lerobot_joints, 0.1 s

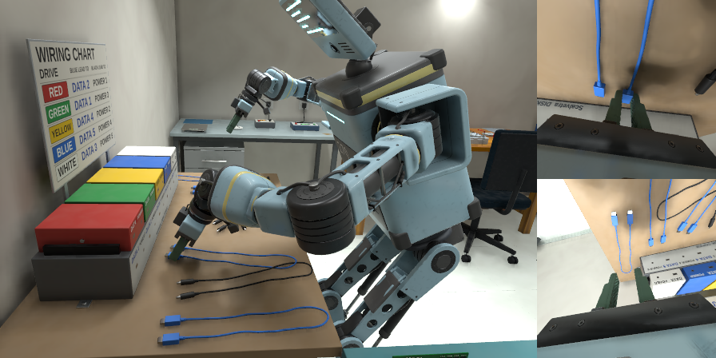R joints 124 86 -86 131 76 -76 46, 454 -386 1011, 51 0 -86, -1 100 0, 28. L joints 98 43 -89 104 48 -64 58, 583 187 820, 49 -9 -87, 19 98 0, 16. Torso joints 405. Base. Camera 458 948 1288, -11 -93 -34, -99 10 5
{"right_j1.pos": 123.9, "right_j2.pos": 86.3, "right_j3.pos": -86.4, "right_j4.pos": 131.1, "right_j5.pos": 75.9, "right_j6.pos": -76.2, "right_j7.pos": 46.1, "right_grip.pos": 26, "left_j1.pos": 97.6, "left_j2.pos": 43.4, "left_j3.pos": -88.5, "left_j4.pos": 104.0, "left_j5.pos": 48.3, "left_j6.pos": -64.5, "left_j7.pos": 58.3, "left_grip.pos": 14, "t1.pos": 405.5, "forward.pos": 0.0, "left.pos": 0.0, "turn_left.pos": 0.0}

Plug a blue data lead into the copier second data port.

{"right_j1.pos": 123.9, "right_j2.pos": 86.3, "right_j3.pos": -86.4, "right_j4.pos": 131.0, "right_j5.pos": 75.9, "right_j6.pos": -76.1, "right_j7.pos": 46.0, "right_grip.pos": 26, "left_j1.pos": 99.0, "left_j2.pos": 42.6, "left_j3.pos": -87.2, "left_j4.pos": 106.1, "left_j5.pos": 48.7, "left_j6.pos": -69.1, "left_j7.pos": 61.9, "left_grip.pos": 0, "t1.pos": 405.5, "forward.pos": -0.2, "left.pos": -0.1, "turn_left.pos": 0.0}
